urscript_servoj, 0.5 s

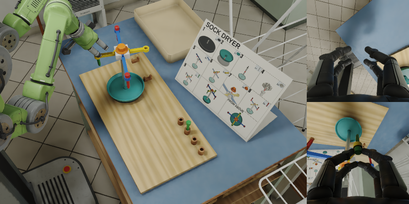R joints -43 -25 63 92 122 128 68, 432 54 274, 46 14 -88, -24 97 3, 13, tips 18 -13 147, 18 15 146, -18 6 143, -18 -7 143. L joints 30 -25 59 78 120 148 -126, 384 374 155, 0 0 -100, 82 -58 0, 31, tips 19 24 147, 18 -24 147, -18 -24 147, -18 24 147. Torso joints 847. Base. Camera 190 -810 1108, 29 53 -80, 88 -47 0
servoj([-0.7418, -0.4450, 1.0937, 1.6045, 2.1305, 2.2342, 1.1846]) # right
rq_move(229) # right
set_thumb([0.018, -0.013, 0.147]) # right
set_index([0.018, 0.015, 0.146]) # right
set_middle([-0.018, 0.006, 0.143]) # right
set_ring([-0.018, -0.007, 0.143]) # right
servoj([0.5275, -0.4285, 1.0305, 1.3640, 2.0868, 2.5885, -2.1973]) # left
rq_move(191) # left
set_thumb([0.019, 0.024, 0.147]) # left
set_index([0.018, -0.024, 0.147]) # left
set_middle([-0.018, -0.024, 0.147]) # left
set_ring([-0.018, 0.024, 0.147]) # left
set_torso([0.847])
set_base([0.000, 0.000, 0.0000])

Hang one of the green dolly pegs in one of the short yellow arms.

servoj([-0.7361, -0.4444, 1.1690, 1.5763, 2.0799, 2.3129, 1.1189]) # right
rq_move(216) # right
set_thumb([0.018, -0.016, 0.147]) # right
set_index([0.018, 0.018, 0.147]) # right
set_middle([-0.018, 0.010, 0.144]) # right
set_ring([-0.018, -0.011, 0.144]) # right
rq_move(192) # left
set_thumb([0.019, 0.023, 0.147]) # left
set_index([0.018, -0.023, 0.146]) # left
set_middle([-0.018, -0.025, 0.148]) # left
